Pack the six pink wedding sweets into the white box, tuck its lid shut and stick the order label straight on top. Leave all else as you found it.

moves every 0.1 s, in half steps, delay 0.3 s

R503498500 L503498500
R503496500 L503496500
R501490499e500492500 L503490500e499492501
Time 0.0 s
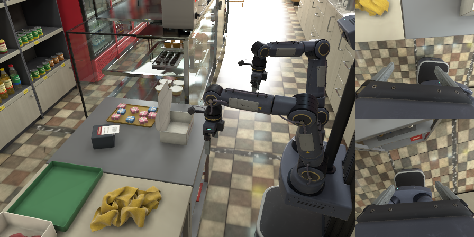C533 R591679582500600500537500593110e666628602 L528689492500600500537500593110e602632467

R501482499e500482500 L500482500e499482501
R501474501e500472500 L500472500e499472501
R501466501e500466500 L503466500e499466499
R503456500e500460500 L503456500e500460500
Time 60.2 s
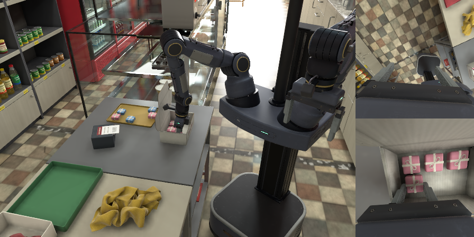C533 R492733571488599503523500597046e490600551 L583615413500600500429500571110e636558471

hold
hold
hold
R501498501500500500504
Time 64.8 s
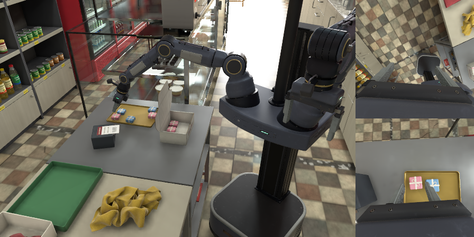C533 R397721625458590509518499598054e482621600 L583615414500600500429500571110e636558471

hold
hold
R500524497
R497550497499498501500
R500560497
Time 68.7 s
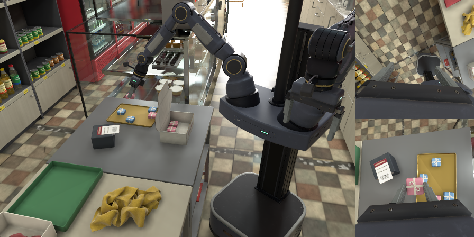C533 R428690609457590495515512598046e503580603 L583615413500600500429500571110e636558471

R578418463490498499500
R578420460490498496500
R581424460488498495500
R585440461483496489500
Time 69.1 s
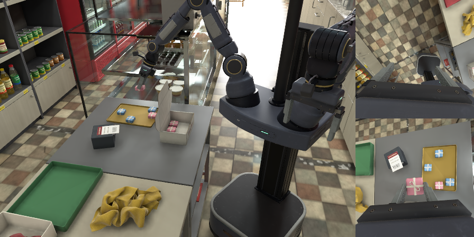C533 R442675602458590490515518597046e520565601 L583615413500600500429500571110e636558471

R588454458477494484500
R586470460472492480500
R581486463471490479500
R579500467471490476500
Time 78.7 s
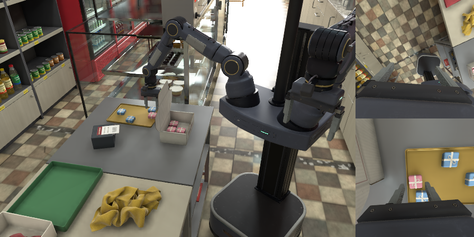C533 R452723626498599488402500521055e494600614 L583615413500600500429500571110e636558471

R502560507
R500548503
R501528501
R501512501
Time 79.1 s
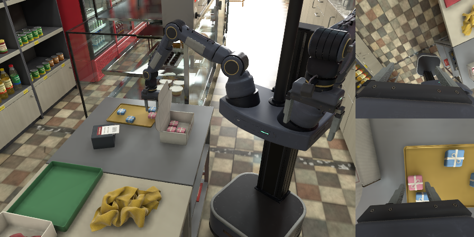C533 R452728627498599488402500521055e493604615 L583615413500600500429500571110e636558471

hold
hold
R501498499500500500497
hold
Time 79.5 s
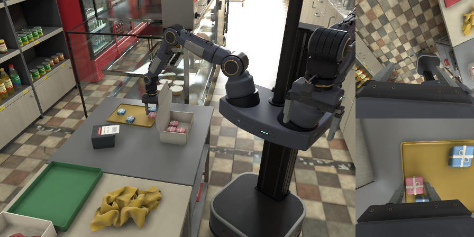C533 R452735627497599488402500521055e491610616 L583615413500600500429500571110e636558471

hold
R503498500500500500497
hold
R501498501500500500497
R501498501
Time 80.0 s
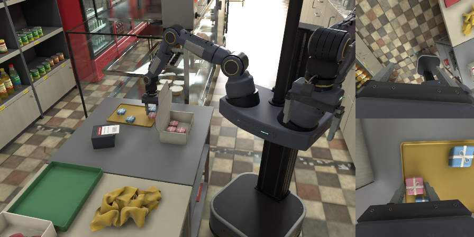C533 R452735627497599489402500521052e491611616 L583615413500600500429500571110e636558471

R501498501500500500497
R503498500
hold
hold
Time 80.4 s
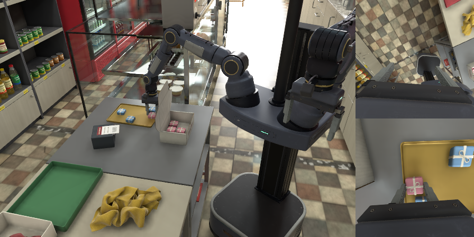C533 R452735627498599488402500521046e491611616 L583615413500600500429500571110e636558471

hold
R503472500
R503442500499502501500
R507412498499508501500
R515402495499516501500
R522392493500524500500
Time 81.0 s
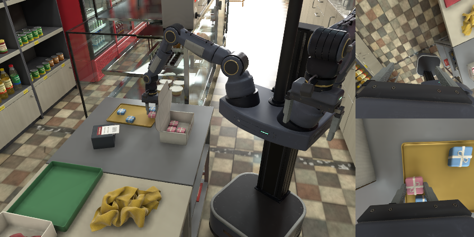C533 R452732627498599488402500521046e491609616 L583615414500600500429500571110e636558471

R527390492500530500500
R528390490500534500500
R529388492499536499500
R529388492499534499500
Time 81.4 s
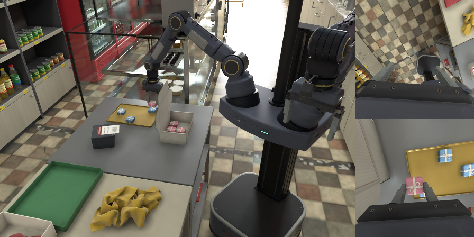C533 R455712626495599489406499534046e498593613 L583615413500600500429500571110e636558471

R529388492499534499500
R529390492500534500500
R531390490500534500500
R536396487499536499500
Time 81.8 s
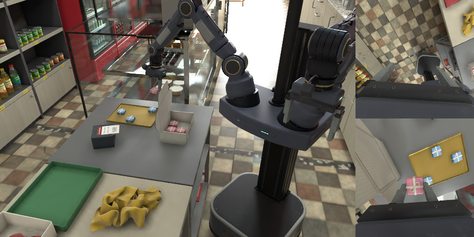C533 R460692625493599490416499554046e510575606 L583615413500600500429500571110e636558471

R545404481499538499500
R563426471499538499500
R578450460500538500500
R589484454500538500500
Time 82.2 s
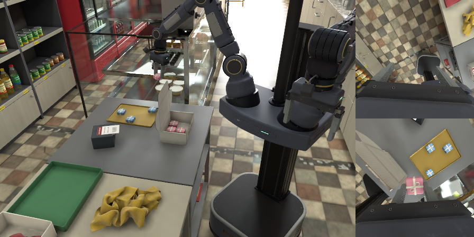C533 R467667622490599492434500575046e527562600 L583615413500600500429500571110e636558471

R589512448500538500500
R579544450499538499500
R562568456499538499500
R541590467499538499500
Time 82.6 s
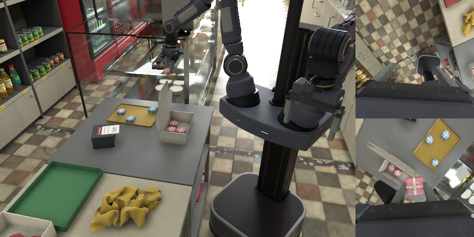C533 R483659614488599495457499590046e547554597 L583615413500600500429500571110e636558471

R524602474499536499500
R516610477500536500500
R513608480500534500500
R515608478500534500500
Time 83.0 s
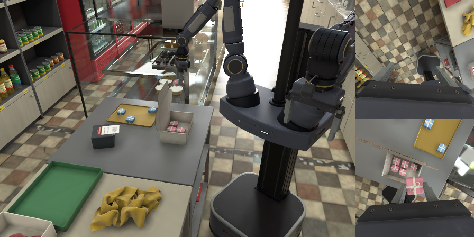C533 R494674606487599498484500599046e551554597 L583615413500600500429500571110e636558471

R513606480500534500500
R511594480500530500500
R511576485499526501500
R507544493
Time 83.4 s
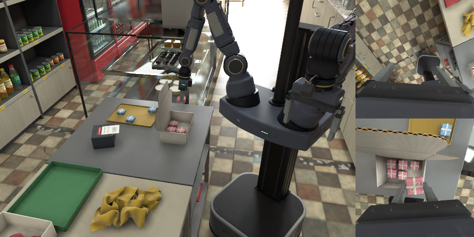C533 R497698601488599501508500600046e526562599 L583615413500600500429500571110e636558471

hold
hold
R503498500500500500500
hold
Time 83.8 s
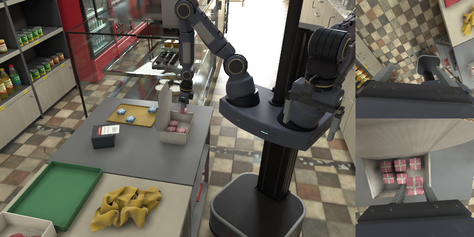C533 R498711598488599502523501597046e506575597 L583615413500600500429500571110e636558471

hold
R501498501
hold
R500498503
hold
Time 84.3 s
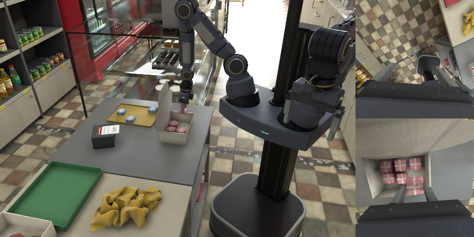C533 R499711598488599502523500597046e506575597 L583615413500600500429500571110e636558471

hold
R500500500
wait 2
R504528501
R504558501501500499500
R504578504
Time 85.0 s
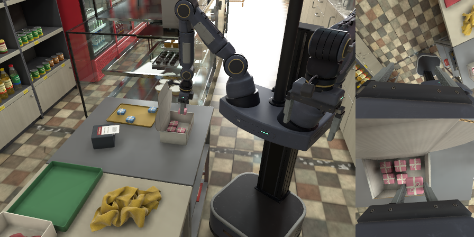C533 R498711598488599502523500597046e506575597 L583615413500600500429500571110e636558471

R502576507
R505566507
R502552504
R501540501
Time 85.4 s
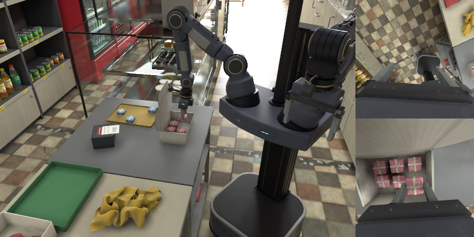C533 R499723599489599503523500597046e497585597 L583615413500600500429500571110e636558471

R501532501
R501518501
hold
hold
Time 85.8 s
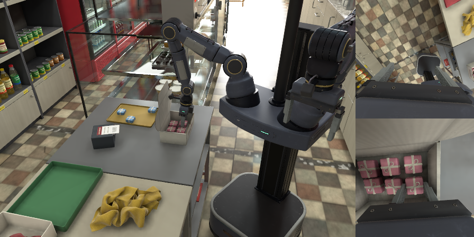C533 R499733600489599503523500597046e489599599 L583615413500600500429500571110e636558471

R503498500
R503498500500500500504 L499498504500502500460
L485498522500510500460
R501496501 L469496545500522500460
R501480501 L454494564500530500500
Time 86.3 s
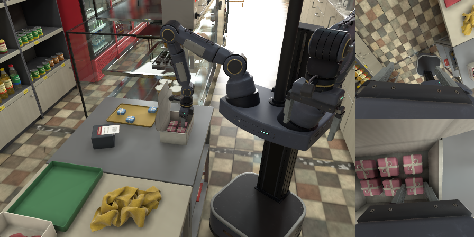C533 R499736600488599503523500597046e488601599 L583615413500600500429500571110e636558471

R501456499499500501505 L446492573500534500460
R501428496 L442494577500538500460
R501410493500500500497 L444494576501538501460
R501398487500496500500 L442494577501538501460
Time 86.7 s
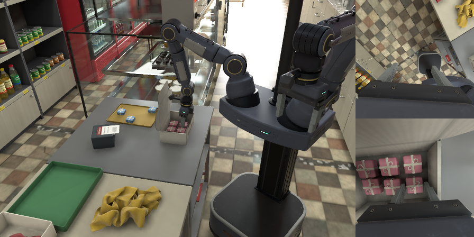C533 R499733600488599503523500597054e488600599 L575614423500600500442500582084e636558472

R499398477499490499500 L442494577500538500472
R500410462497478500500 L442494577500538500500
R501420443496468499497 L441492579500538500500
R502430436496464499500 L444494576501536501500
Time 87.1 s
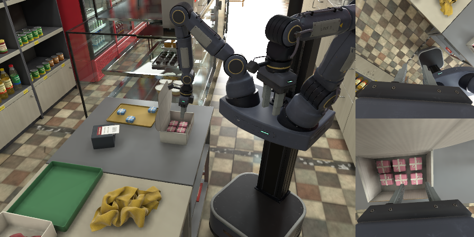C533 R499717598488599503522500598055e500581597 L564613437500600500463500593040e633557474

R499430434496462499497 L444494576501538501500
R500432435494462497500 L450494568500534503500
R500432435494462497497 L458494557499528501500
R500432438496464499500 L479496532500516500500
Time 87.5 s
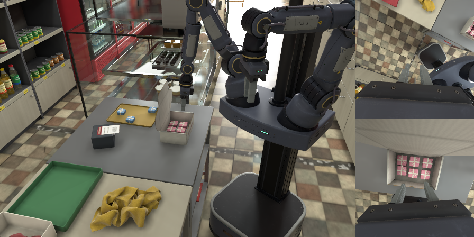C533 R498698586488599497499503600046e518564591 L550612454501600500492500600027e626557474

R500432435496464499497
R502432433496464499500
R502430433496462499497
R500428435496460499500
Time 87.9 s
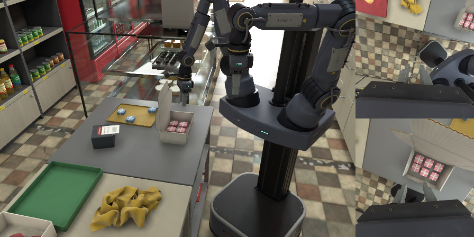C533 R498684573492599491472506596040e535557593 L542611464500600500510500600027e620558475

R500430438497462497497 L501498501
R502432436499464499500
R502432436499462499497
R502430436500462500500
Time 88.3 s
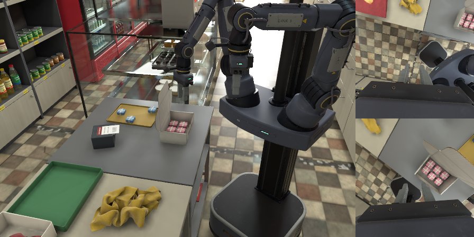C533 R498670559496599487448509585034e544556600 L542611464500600500509500600027e619558475

R500432441501462501497
R500432441503462503500
R500430441504462501500
R499432442504464501500
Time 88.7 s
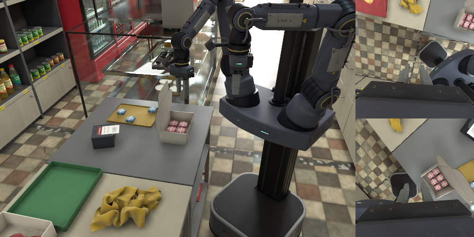C533 R498655546499599487427509568028e545556602 L542611464500600500509500600027e619558475

R499432442506464503500
R499432445506464503500
R501432443506464503500
R501432443506464503500
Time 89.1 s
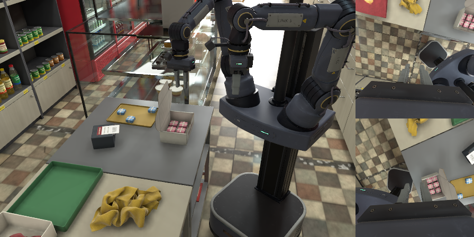C533 R498641534501599490411506546028e542556599 L542611464500600500509500600027e619558475

R499432445506464503500
R498432443506462503500
R501432443506464503500
R501440449506468503500
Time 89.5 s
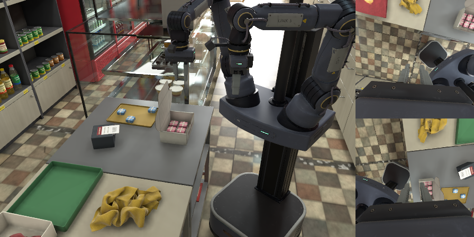C533 R498627522501600495402502521028e538556592 L542611464500600500509500600027e619558475

R500450459504474504500
R499470477503484503500
R501490493
hold
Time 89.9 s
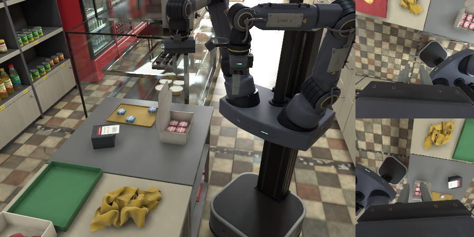C533 R498614510500600499400500497028e534556582 L542611464500600500509500600027e619558475

hold
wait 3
L504498501
hold
hold
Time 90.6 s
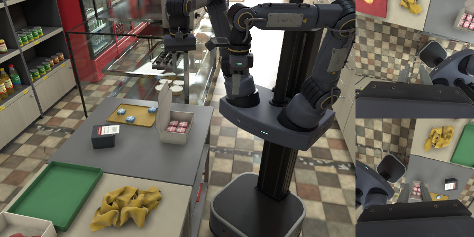C533 R497611508500600500400500492028e533556579 L542611464500600500509500600027e620558475

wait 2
B500500496
B500500487
B501500477
B501500467
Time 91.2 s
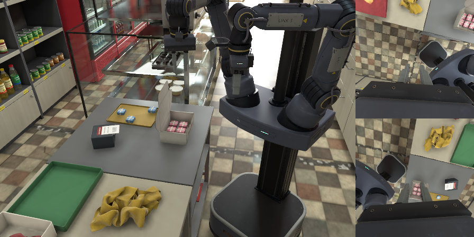C533 R497612508500600500400500492028e533556579 L542611464500600500509500600027e620558475

R501498501 B501501458
B501501450
B501501442
B501500435
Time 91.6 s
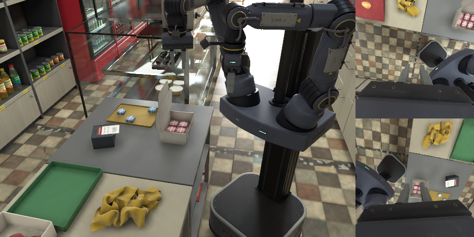C533 R496611513500600500400500497028e534556583 L538611467500600500514500599027e615558474

B501501429
B502501424
B502501420
B502501418
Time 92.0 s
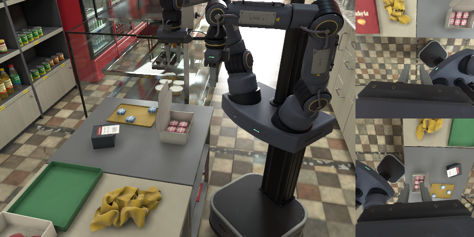C533 R491611530500600500401500512028e540556594 L526611477500600500529500596027e602558473

B502501414
B502501415
B502501414
B501501417
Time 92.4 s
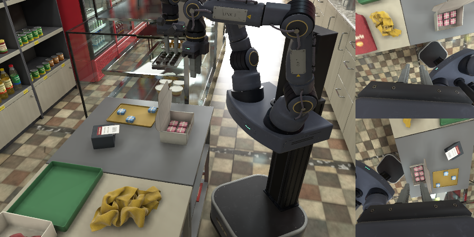C533 R488611556500600500406500533028e551556607 L511611497500600500549500587027e584558476

B502500420
B502500425
B502501429
B501501434
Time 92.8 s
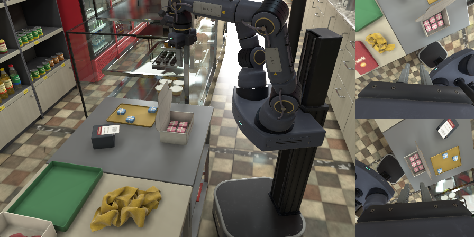C533 R494611588500600500419500558028e566556619 L499611524500600500571500570027e566558483

B501501443
B501500449
B501500458
B500500468
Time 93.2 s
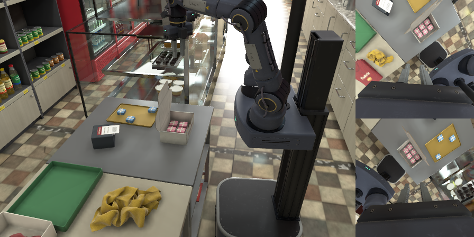C533 R502611607500600500430500572028e580556625 L496611544500600500583500556027e552558493

B500501477
B500501487
hold
hold
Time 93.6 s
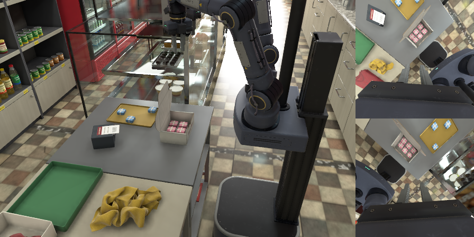C533 R511611622500600500442500581028e589556628 L496611561500600500590500543027e545558500

hold
hold
R501502499 L501502499
R501510499e497510500 L501510499e499510501
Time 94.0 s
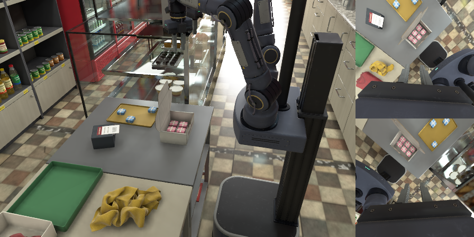C533 R513611624500600500444500583028e591556628 L496611563500600500591500541027e544558501

R503518500e499520499 L501518499e499522501
R503526500e500530500 L504526498e499532501
R503532497e500536500 L504532498e499536501
R501540499e499542501 L501540499e499542501
R501548499e499544501 L501548499e499544501
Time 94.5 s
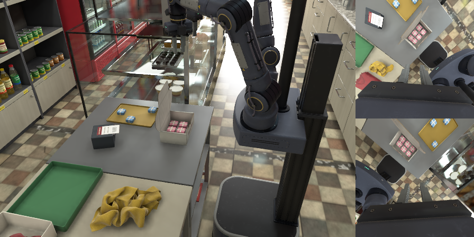C533 R513614624500600500444500583028e591558628 L496614563500600500591500541027e544560501

R503552500e499544501 L501552499e499544501
R504548498e500542500 L503548500e500544500
R503542500e499542499 L503542500e499544501
R501544499e497544500 L503544500e499544501
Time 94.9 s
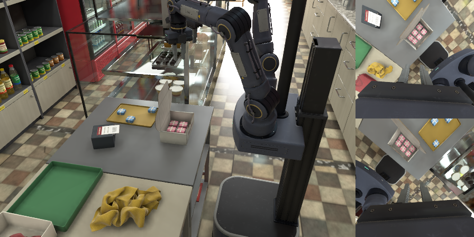C533 R513622624500600500444500583028e591566628 L496622563500600500591500541027e544568501

R501540499e497544500 L501540499e499544501
R501542499e497544500 L501542499e499546501
R501542499e499544499 L501542499e500544500
R501540499e499544499 L503542497e500544500
